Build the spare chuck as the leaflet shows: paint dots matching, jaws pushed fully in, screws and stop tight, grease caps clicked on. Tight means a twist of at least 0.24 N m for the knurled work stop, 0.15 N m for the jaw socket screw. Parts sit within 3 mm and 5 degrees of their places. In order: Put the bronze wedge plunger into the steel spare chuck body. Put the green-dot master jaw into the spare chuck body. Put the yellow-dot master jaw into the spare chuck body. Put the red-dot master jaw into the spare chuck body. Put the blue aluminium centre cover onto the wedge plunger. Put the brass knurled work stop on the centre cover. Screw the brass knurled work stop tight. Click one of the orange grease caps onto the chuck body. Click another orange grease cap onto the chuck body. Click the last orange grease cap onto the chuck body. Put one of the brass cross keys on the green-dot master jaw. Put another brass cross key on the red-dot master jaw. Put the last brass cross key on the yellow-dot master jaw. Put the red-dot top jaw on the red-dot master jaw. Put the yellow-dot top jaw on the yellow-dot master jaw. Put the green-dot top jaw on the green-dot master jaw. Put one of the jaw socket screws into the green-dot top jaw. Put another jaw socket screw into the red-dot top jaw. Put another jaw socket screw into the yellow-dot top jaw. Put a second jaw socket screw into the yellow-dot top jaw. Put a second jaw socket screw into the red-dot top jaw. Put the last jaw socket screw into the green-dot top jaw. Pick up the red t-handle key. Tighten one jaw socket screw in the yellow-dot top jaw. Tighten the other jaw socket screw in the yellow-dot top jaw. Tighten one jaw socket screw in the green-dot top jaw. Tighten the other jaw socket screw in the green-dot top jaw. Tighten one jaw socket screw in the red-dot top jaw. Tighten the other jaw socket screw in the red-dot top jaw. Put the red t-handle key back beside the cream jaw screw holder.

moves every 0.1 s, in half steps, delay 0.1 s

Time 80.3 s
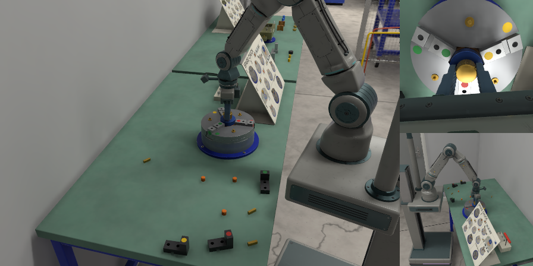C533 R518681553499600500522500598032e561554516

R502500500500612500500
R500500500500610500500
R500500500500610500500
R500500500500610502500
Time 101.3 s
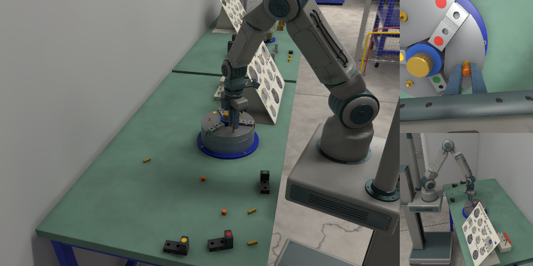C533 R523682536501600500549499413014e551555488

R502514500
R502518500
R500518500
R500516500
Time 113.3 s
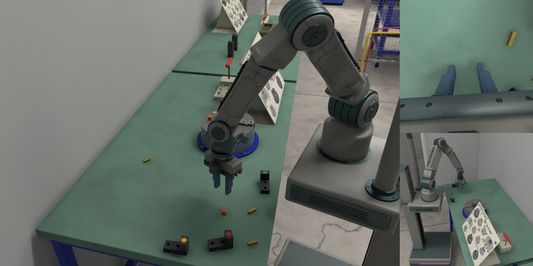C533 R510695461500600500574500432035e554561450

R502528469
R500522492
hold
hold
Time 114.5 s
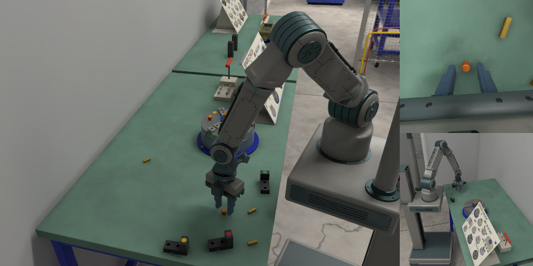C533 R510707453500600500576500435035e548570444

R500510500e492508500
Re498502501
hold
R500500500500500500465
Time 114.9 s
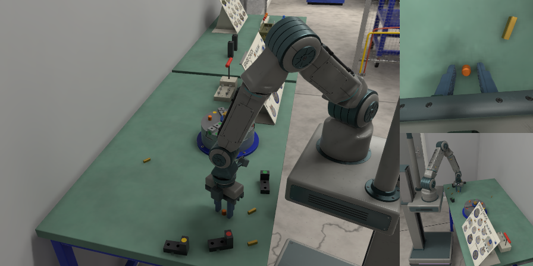C533 R510709453500600499576499435035e547571445

hold
hold
hold
R502498500
R500488500
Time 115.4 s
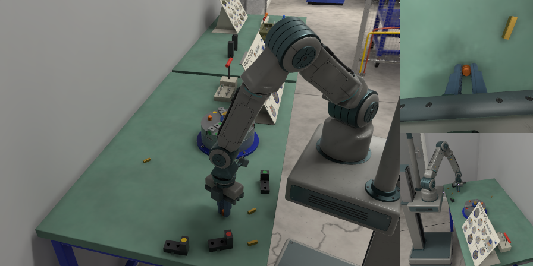C533 R510709453500600499576499435014e547571445

R501474504
R506462524
R511456552500498500500
R516460576500496500500
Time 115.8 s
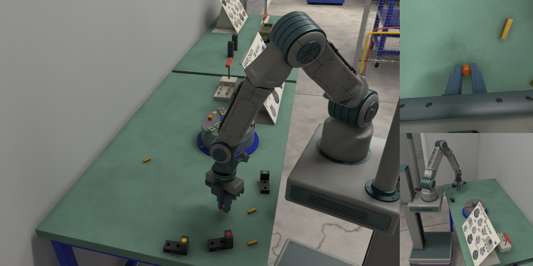C533 R511704455500600499576500435014e550567446

R518464591500496500500
R521468598500496500500
R521468598500496498500
R521468598502496499500
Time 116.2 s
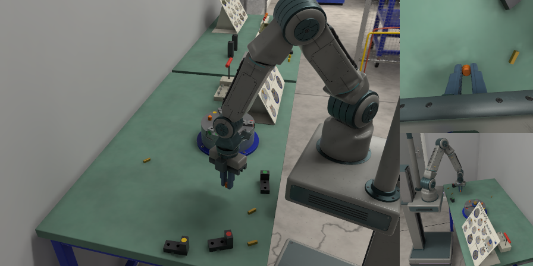C533 R514696473500600499578500437014e552559459

R521468598502496500500
R521468598500496500500
R521468598
R519468598500496498500
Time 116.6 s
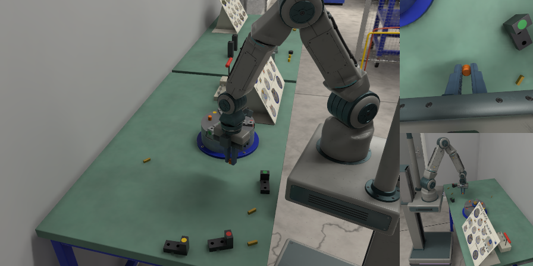C533 R518688497500600499580500440014e556553475

R519468598502496500500
R519468598502496500500
R521468598500496500500
R521470598500496500500
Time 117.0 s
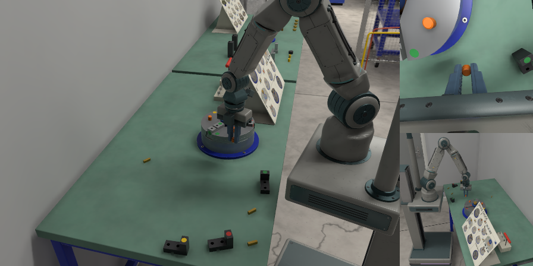C533 R522681519500600500582500443014e559550485

R521472598
R521474598500496498500
R520478600
R520492600500496500500
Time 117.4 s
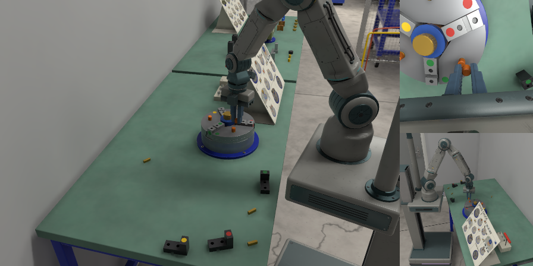C533 R526675538500600499583500445014e560550492

R521508598502496500500
R519526589502496500500
R514536574
R511534548500498500500
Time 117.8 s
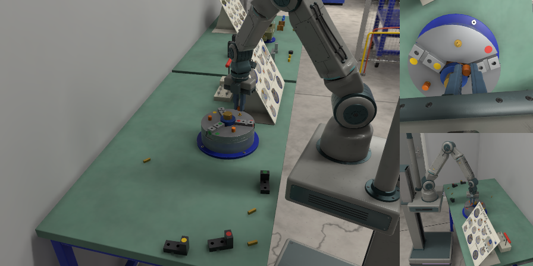C533 R530678561500600499585499447014e554556507

R504526524
hold
R500504500
hold
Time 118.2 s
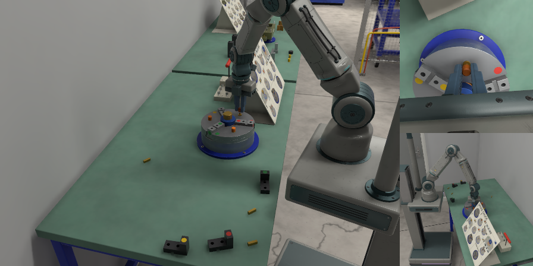C533 R531682566500600499585499448014e552558511

hold
R500506500
R500512498
R500516498
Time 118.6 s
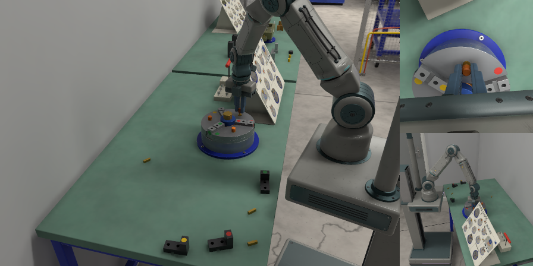C533 R531684565500600499585499448014e552559511

R500516500
R500516500
R500514500
R500514500
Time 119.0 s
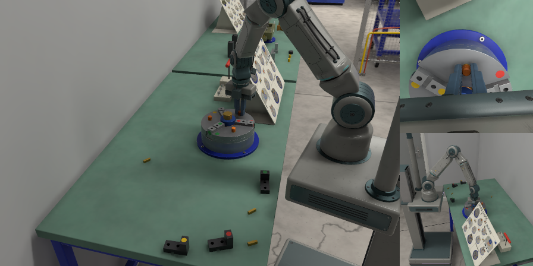C533 R531686566500600500585500448014e551560513

R500512500
R500508500
R500504500
R500500500
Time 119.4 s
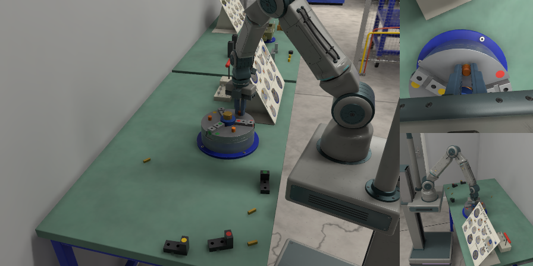C533 R531686566500600499585500448014e551560513

R500496500
hold
R500494500
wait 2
R500494500502500500516
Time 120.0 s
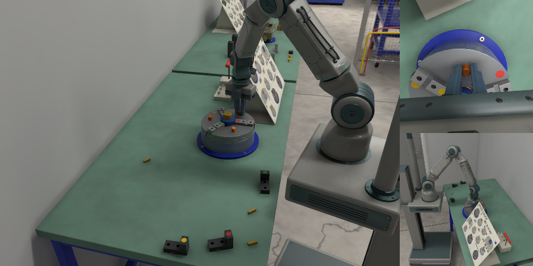C533 R531686566500600499585499448014e551560512

hold
hold
hold
R500496500
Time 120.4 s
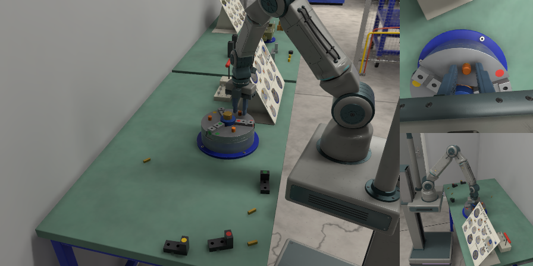C533 R531685566500600500585500448030e551559512

R500482498
R491466496500502500500
R472454487
R448454477500506500500
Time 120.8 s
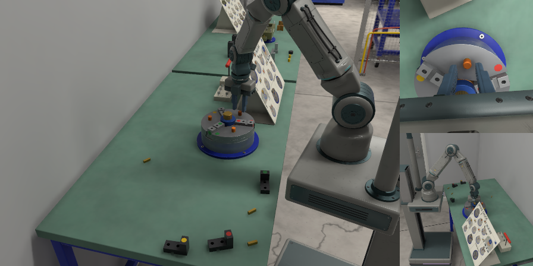C533 R528678564500600500585500447030e553557508

R426464467500510500500
R411480461500510500500
R406494457500510500500
R406508457500512500500e453530465
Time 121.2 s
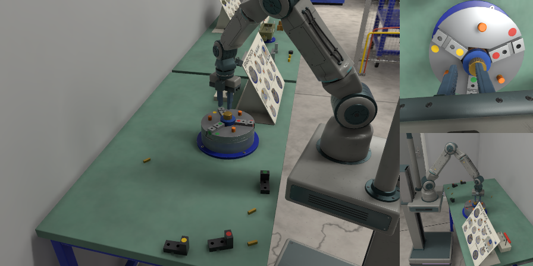C533 R510673556500600500581500441030e548558499

R407522458498512500500e448538470
R409530458500510500500
R411532461500510502500
R411532459500510502500
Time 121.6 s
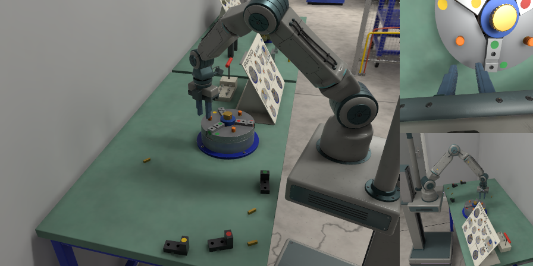C533 R491679546500600500575500434030e537568494

R409534458500510500500
R409534460500512500500
R411534461500512502500
R411532461500510502500
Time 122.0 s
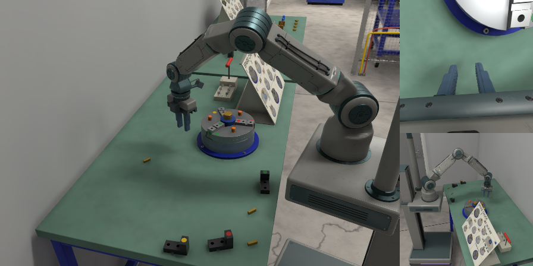C533 R473685538501600500570499429030e529577490

R411532459500510502500
R411534459500510502500
R411534459502510500500
R415534462502510500500
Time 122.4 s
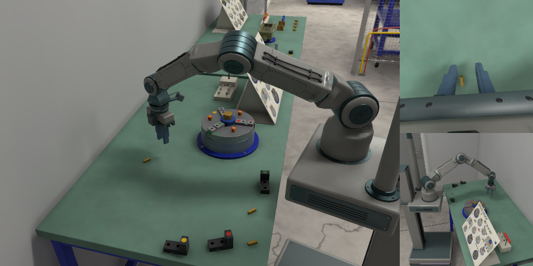C533 R452694528501600500563499423030e518595487

R422532466500510502500
R444530477
R473530491500502502500
R494522499
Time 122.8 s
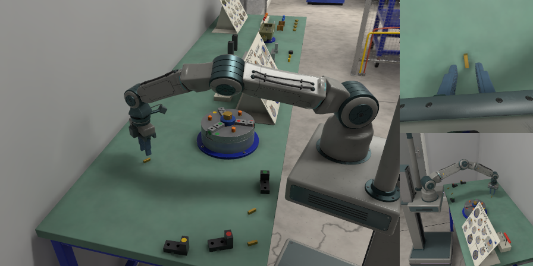C533 R440700522501600500560499420030e514607488

hold
hold
R500500500
hold
R500504500
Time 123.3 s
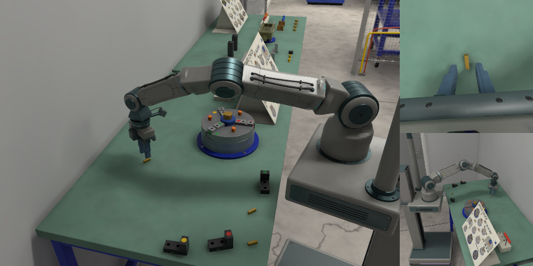C533 R440702522500600500560500420030e514609488

R502508500
R504518501
R504526501
R502528500
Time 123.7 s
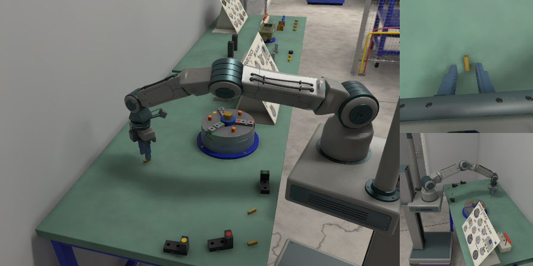C533 R440704522500600500560500420030e513610488

R500520500
R500512498500502500470
hold
R500500500500500500500
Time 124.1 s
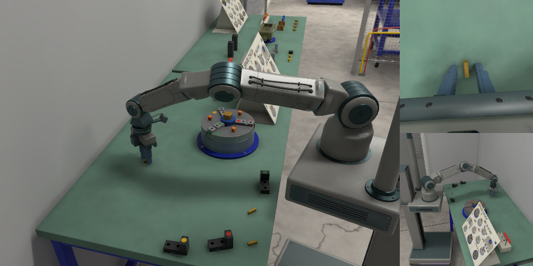C533 R440709522500600500559500419021e513613488

hold
R500494500
R500482500
R512468503500492500500
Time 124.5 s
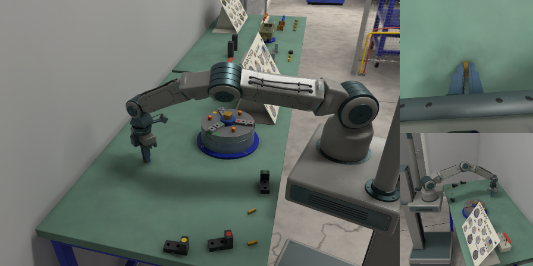C533 R440708522500600500559500419007e513612488

R533458508500476500500
R556452514500458500500e524422487
R576456519500442500500
R589460523500434498500
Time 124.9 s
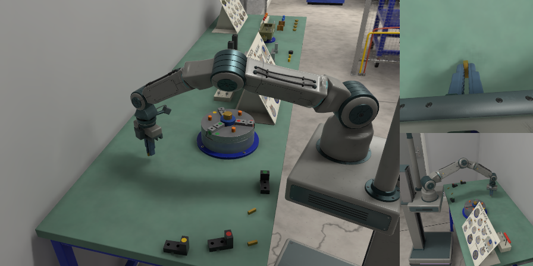C533 R449699524499600500576500435007e518596487

R593462526500432498500
R593460524500432498500
R591460523500430498500
R591462523500430498500
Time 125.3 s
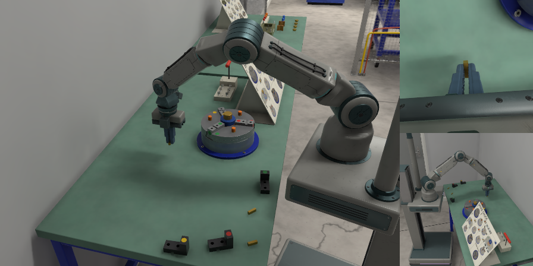C533 R466691529500600500597500475007e526581489

R593462526499430498500
R593462526498430500500
R591464523500432500500
R587472522500434498500
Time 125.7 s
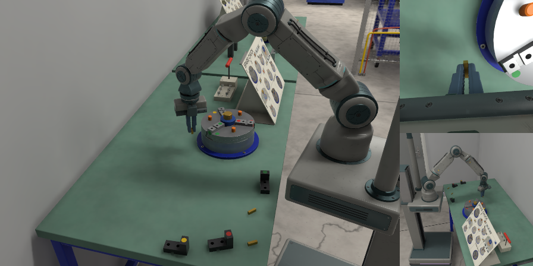C533 R489682535499600500594501534007e543562498

R578482520500440498500
R560496515500454500500
R537508509500472500500
R516512504500488498500
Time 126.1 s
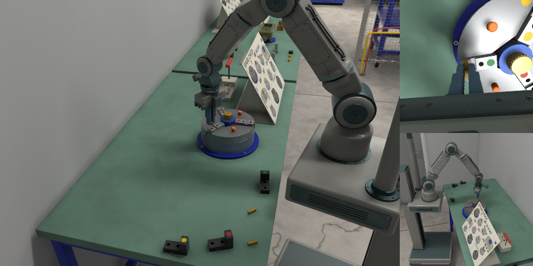C533 R504679539499600500574501568007e552556503

hold
hold
hold
hold
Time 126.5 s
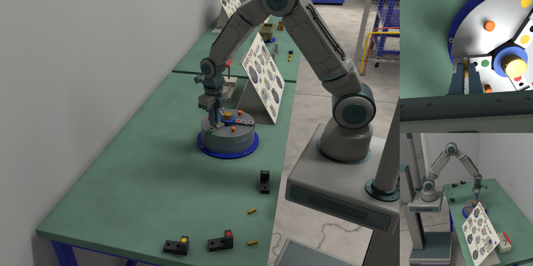C533 R505681540500600500571500570007e552557503

R501506502
R503510503
R502512500
R500510500
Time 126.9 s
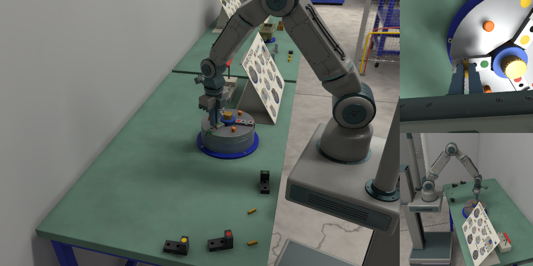C533 R505682540500600500572500570007e551557504

R500508500
R500508500
hold
hold
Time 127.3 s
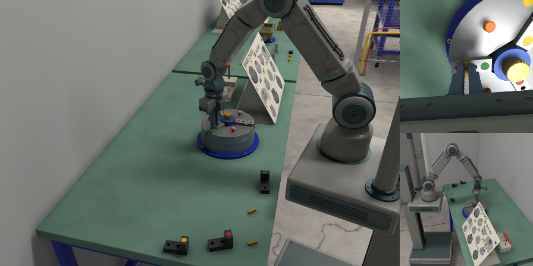C533 R505684540500600500572500570007e550558505

hold
R500500500500498500515
hold
hold
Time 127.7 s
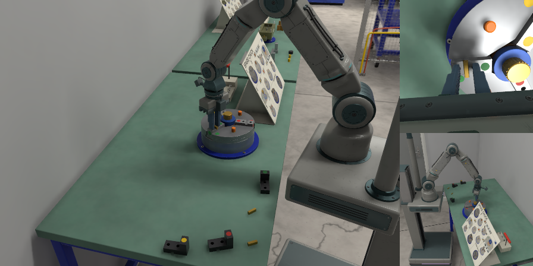C533 R505684540500600500571500570022e550558505

hold
R500494500
R500482500
R503474488500496500508
R510472469500486500500
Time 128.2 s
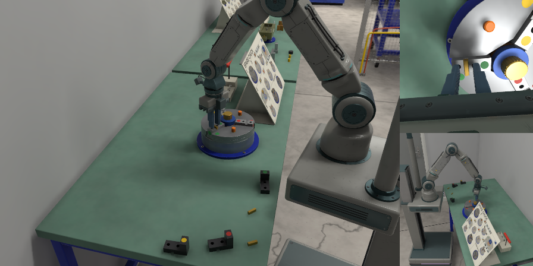C533 R505681540500600500571500571022e551557504

R518484445500474500500
R525504420500464500500
R526518405500458500500
R527522404498456500500
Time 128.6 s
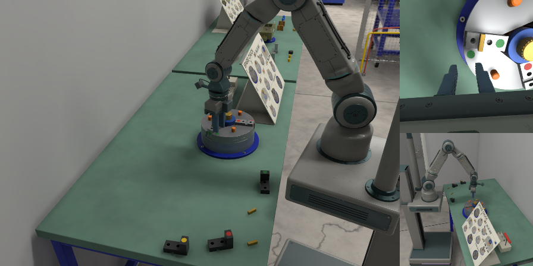C533 R510681523500600500550500586030e557552498

R528522404498456500500
R528522404500456500500
R527522402500456500500
R527524402500456500500
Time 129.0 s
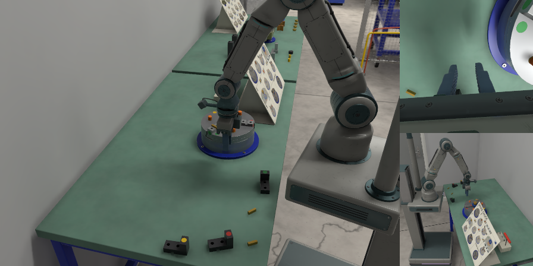C533 R517685502500600500519500598030e559550491

R528524404500456500500
R528522404498456500500
R525522403498456500500
R519524402500456500500
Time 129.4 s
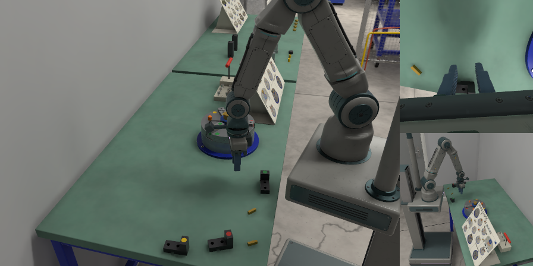C533 R523691481500600500485500599030e558551483

R515524401500456500500
R515524401500456500500
R521524410500460500500
R534522424498466500500
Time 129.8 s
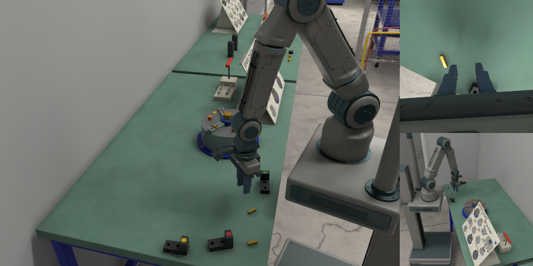C533 R527696460500600500454500589030e555554470

R533524451498476500500
R519526480
R505522495500496500500
hold
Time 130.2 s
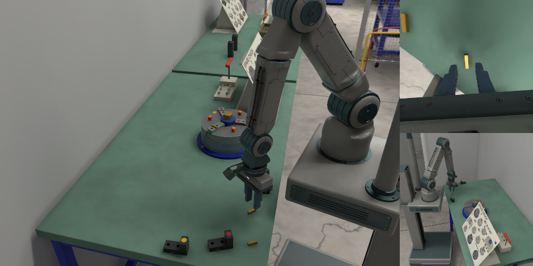C533 R532701453500600500444500583030e552557464

hold
hold
hold
R500506500500502500500
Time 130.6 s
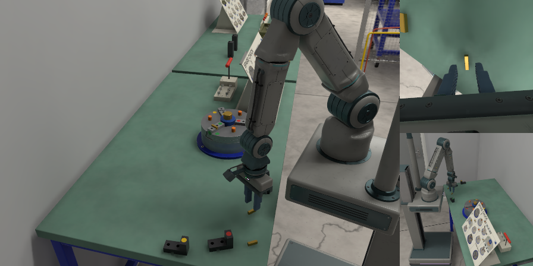C533 R532701453500600500444500583030e552557464

R500514500
R498524500500502500500
R498528501500504500500
R500524502
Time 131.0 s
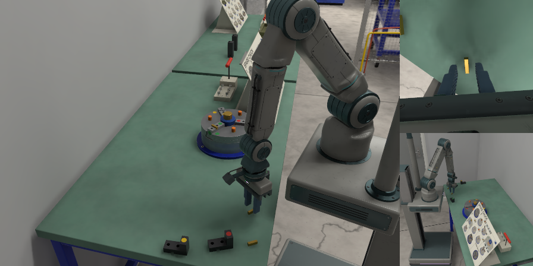C533 R531706453500600500446500584030e548561462

R500516500
R500508500
hold
hold
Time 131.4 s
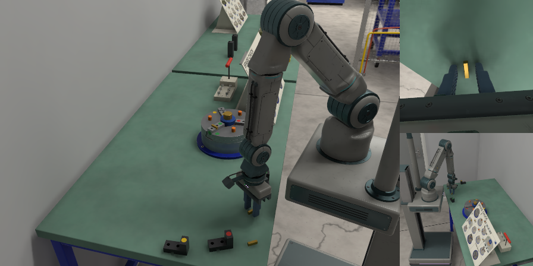C533 R531708453500600500446500584030e546563461

R500500500500500500470
hold
hold
hold
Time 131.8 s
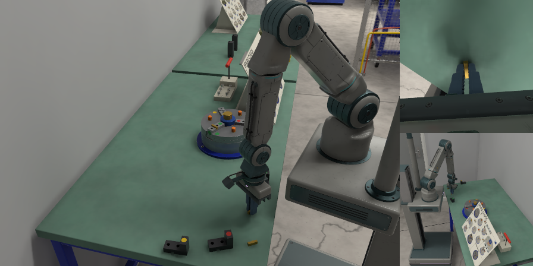C533 R531708453500600500446500584007e546563461

R502498500
R502486500
R497474503
R484464523500494500500
R470460546500488500500
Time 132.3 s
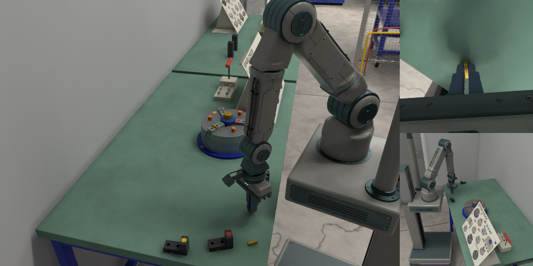C533 R531704454500600500446500584007e549559465

R469464573500484500500
R481470592500480500500
R491472601500480500500
R497472602500480500500
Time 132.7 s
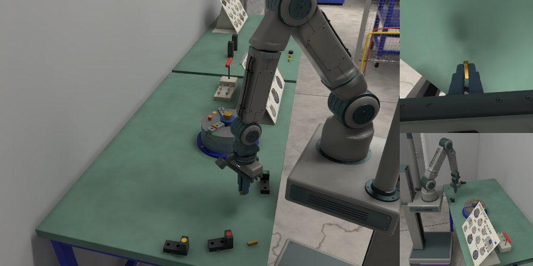C533 R525697471500600500435500576007e552554483

R505474602500478500500
R511474604500478500500
R517472603500478500500
R522472600500478500500e550484556
